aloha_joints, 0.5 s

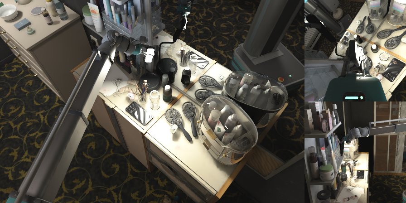R joints -93 246 238 -54 -68 101, 148 1044 353, 73 41 -55, 23 -90 -37, 12. Torso joints 757. Camera 400 340 1125, -19 49 -85, 95 29 -4
[-1.616, 0.246, 0.238, -0.940, -1.180, 1.760, 0.17, 0.757]

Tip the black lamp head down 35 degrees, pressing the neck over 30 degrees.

[-1.579, 0.221, 0.212, -0.755, -0.987, 1.859, 0.16, 0.757]
